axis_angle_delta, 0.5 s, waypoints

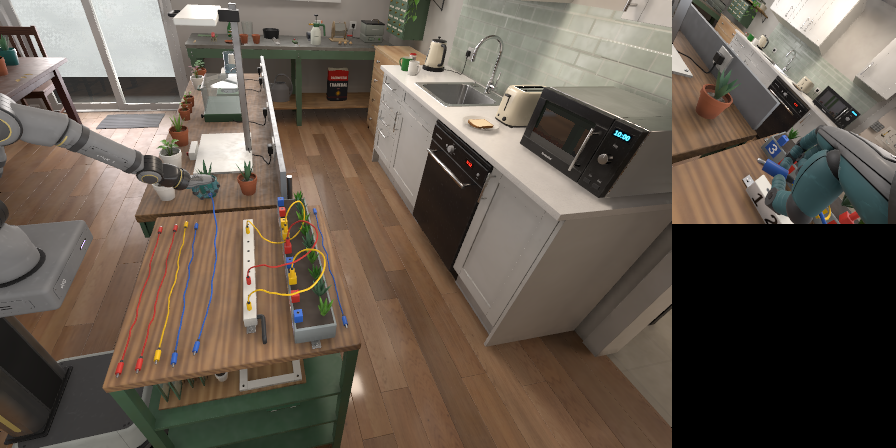R 550 205 958, 21 17 -96, 92 29 26, 2, tips 15 28 90, 15 47 91, 6 37 53. Base. Camera 696 -763 1595, 22 75 -63, 97 -24 6

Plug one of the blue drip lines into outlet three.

position: 3.6 -3.6 2.7; rotation: -0.55 -0.61 0.56 34.0; gripper: 0.0; thumb: 0.2 1.3 -0.7; index: 0.3 -1.3 -0.8; middle: 0.0 0.0 0.0
base: 0.0 0.0 0.0
